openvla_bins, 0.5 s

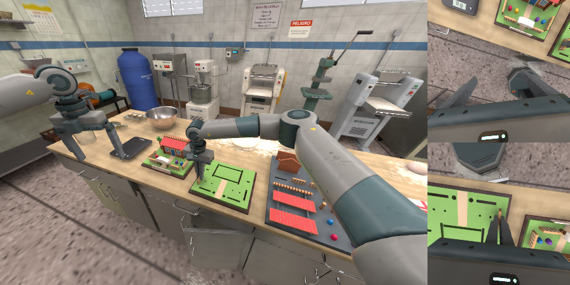R -66 166 699, 0 82 57, -93 -22 31, 6. L -409 50 520, 0 82 57, 100 -5 7, 128. Base. Camera 593, 0 -82 -58

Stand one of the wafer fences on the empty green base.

128 131 130 128 128 128 1 128 128 128 128 128 128 255 128 128 128
